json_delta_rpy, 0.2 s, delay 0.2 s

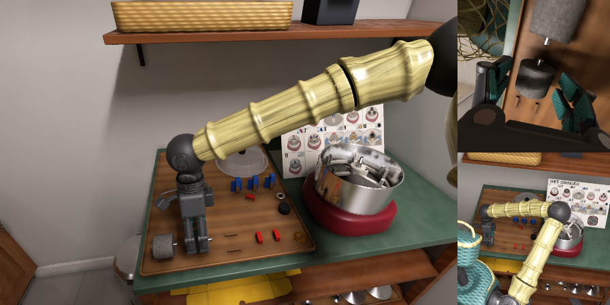R 486 143 63, -15 -5 -99, 94 29 -16, 76. Base. Head 8 34. Camera 138 12 565, 82 11 -56, 14 -99 0

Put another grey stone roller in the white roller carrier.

{}
